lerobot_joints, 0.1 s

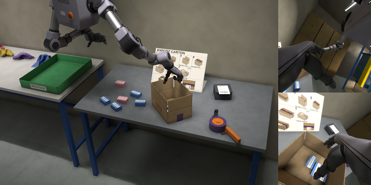R joints -43 60 102 27 -31 57, 284 -545 1018, -12 15 -98, 90 -40 -17, 96, tips 15 -9 124, 26 102 125, 5 102 125, -11 40 66, -27 38 60. L joints -31 0 131 99 -105 -15, 111 15 1224, -75 -64 -18, -53 74 -42, 96, tips 15 12 123, 26 -104 125, 5 -107 125, -16 -107 121, -40 -102 103. Torso joints 728. Base. Camera -1082 -1625 2043, 59 61 -54, 69 -72 -7
{"right_j1.pos": -43.3, "right_j2.pos": 60.1, "right_j3.pos": 101.5, "right_j4.pos": 27.4, "right_j5.pos": -30.8, "right_j6.pos": 57.3, "right_grip.pos": 100, "right_thumb_x.pos": 15.0, "right_thumb_y.pos": -8.9, "right_thumb_z.pos": 124.0, "right_index_x.pos": 25.6, "right_index_y.pos": 102.0, "right_index_z.pos": 125.2, "right_middle_x.pos": 5.0, "right_middle_y.pos": 102.2, "right_middle_z.pos": 125.1, "right_ring_x.pos": -11.3, "right_ring_y.pos": 39.9, "right_ring_z.pos": 65.9, "right_little_x.pos": -27.0, "right_little_y.pos": 37.5, "right_little_z.pos": 59.6, "left_j1.pos": -31.2, "left_j2.pos": 0.1, "left_j3.pos": 131.1, "left_j4.pos": 99.2, "left_j5.pos": -104.8, "left_j6.pos": -14.9, "left_grip.pos": 100, "left_thumb_x.pos": 15.1, "left_thumb_y.pos": 12.1, "left_thumb_z.pos": 123.1, "left_index_x.pos": 25.8, "left_index_y.pos": -104.4, "left_index_z.pos": 124.8, "left_middle_x.pos": 5.0, "left_middle_y.pos": -106.5, "left_middle_z.pos": 125.0, "left_ring_x.pos": -16.1, "left_ring_y.pos": -106.5, "left_ring_z.pos": 121.3, "left_little_x.pos": -39.7, "left_little_y.pos": -101.9, "left_little_z.pos": 103.1, "t1.pos": 728.2, "forward.pos": 0.0, "left.pos": 0.0, "turn_left.pos": 0.0}

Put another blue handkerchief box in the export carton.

{"right_j1.pos": -43.5, "right_j2.pos": 59.2, "right_j3.pos": 105.3, "right_j4.pos": 24.8, "right_j5.pos": -33.4, "right_j6.pos": 52.5, "right_grip.pos": 100, "right_thumb_x.pos": 14.9, "right_thumb_y.pos": -8.7, "right_thumb_z.pos": 124.0, "right_index_x.pos": 25.2, "right_index_y.pos": 102.1, "right_index_z.pos": 125.2, "right_middle_x.pos": 5.0, "right_middle_y.pos": 102.5, "right_middle_z.pos": 125.1, "right_ring_x.pos": -11.4, "right_ring_y.pos": 40.0, "right_ring_z.pos": 65.7, "right_little_x.pos": -27.3, "right_little_y.pos": 37.7, "right_little_z.pos": 59.0, "left_j1.pos": -31.2, "left_j2.pos": 0.1, "left_j3.pos": 131.1, "left_j4.pos": 99.2, "left_j5.pos": -104.8, "left_j6.pos": -14.9, "left_grip.pos": 100, "left_thumb_x.pos": 15.2, "left_thumb_y.pos": 12.1, "left_thumb_z.pos": 123.2, "left_index_x.pos": 26.2, "left_index_y.pos": -106.1, "left_index_z.pos": 124.1, "left_middle_x.pos": 5.0, "left_middle_y.pos": -106.3, "left_middle_z.pos": 125.0, "left_ring_x.pos": -16.2, "left_ring_y.pos": -105.9, "left_ring_z.pos": 122.0, "left_little_x.pos": -39.3, "left_little_y.pos": -102.3, "left_little_z.pos": 103.6, "t1.pos": 728.2, "forward.pos": 0.0, "left.pos": 0.0, "turn_left.pos": 0.0}
